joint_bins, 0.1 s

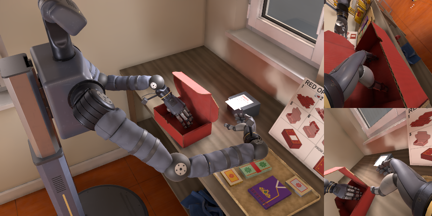R joints 40 34 -20 51 114 -74 -14, 618 -242 912, -25 91 -34, 96 29 6, 54, tips 15 12 124, 21 81 125, 4 82 125, -13 82 122, -28 84 109. L joints 26 21 -46 99 44 -60 -40, 500 7 776, 30 0 -95, -17 98 -5, 96, tips 15 9 122, 21 -98 126, 4 -106 125, -12 -107 122, -28 -104 102. Torso joints 686. Base. Camera -63 -1022 1808, 33 71 -63, 89 -45 -5

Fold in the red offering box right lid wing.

127 121 129 126 128 135 131 143 128 128 128 128 128 128 128 128 128 128 128 128 128 128 128 128 128 128 128 128 128 128 253 126 127 127 128 128 128 128 128 128 128 128 128 128 128 128 128 128 128 128
